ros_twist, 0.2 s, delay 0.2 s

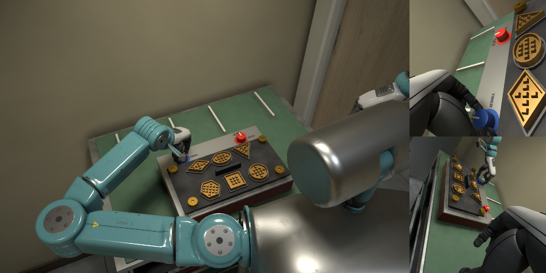R 421 -169 1046, 0 -1 -100, 25 97 -1, 24, tips 15 20 124, 15 74 125, 6 44 74. L 464 327 912, 0 -1 -100, -89 45 -1, 16, tips 15 -25 124, 15 -68 125, 6 -45 63. Base. Camera -179 259 1683, 68 0 -73, -4 -100 -3

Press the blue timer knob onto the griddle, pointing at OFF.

right_twist: {linear: {x: 0.000, y: 0.000, z: 0.000}, angular: {x: 0.00, y: 0.00, z: 0.00}}
right_gripper: {position: 0.024}
right_thumb: {thumb_x: 0.000, thumb_y: 0.000, thumb_z: 0.000}
right_index: {index_x: 0.000, index_y: 0.000, index_z: 0.000}
right_middle: {middle_x: 0.000, middle_y: 0.000, middle_z: 0.000}
left_twist: {linear: {x: -0.002, y: 0.011, z: 0.091}, angular: {x: 0.00, y: 0.01, z: -0.30}}
left_gripper: {position: 0.039}
left_thumb: {thumb_x: 0.000, thumb_y: 0.031, thumb_z: 0.000}
left_index: {index_x: 0.001, index_y: -0.061, index_z: 0.001}
left_middle: {middle_x: 0.000, middle_y: 0.001, middle_z: 0.028}
cmd_vel: {linear: {x: 0.000, y: 0.000}, angular: {z: 0.00}}
